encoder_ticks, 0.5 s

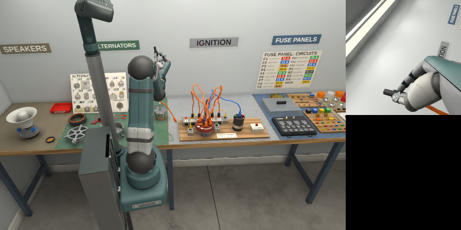R joints -72 19 122 -81 106, 212 568 1420, -37 76 54, 92 37 11, 0, tips 17 37 124, 16 58 125, 7 45 63. Torso joints 745. Base. Camera 71 -661 1895, 14 80 -58, 98 -19 -2
1226,2263,3440,1125,3254,0,17,37,124,16,58,125,7,45,63,745,0,0,2048

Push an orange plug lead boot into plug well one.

1226,2263,3439,1125,3254,0,19,51,119,18,44,120,7,45,62,745,0,0,2048
